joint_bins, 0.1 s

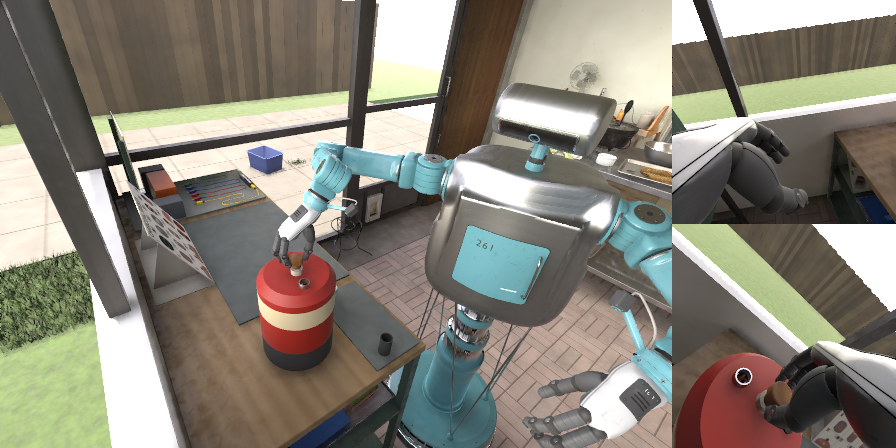R joints 92 82 -72 120 64 -87 64, 451 -425 323, -1 1 -100, 88 -48 -1, 29, tips 15 24 124, 22 69 125, 3 68 125. L joints 72 35 -43 96 70 -75 49, 563 102 358, -10 -54 -84, -98 18 0, 50, tips 15 -14 124, 21 -79 125, 4 -79 126. Torso joints 350. Base. Camera 949 -44 832, -73 -41 -55, -51 86 5

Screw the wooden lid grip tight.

125 134 130 120 151 148 80 93 128 126 128 128 130 128 128 131 128 128 128 128 128 128 128 128 133 128 128 128 128 128 128 128 128 128 128 128 128 128
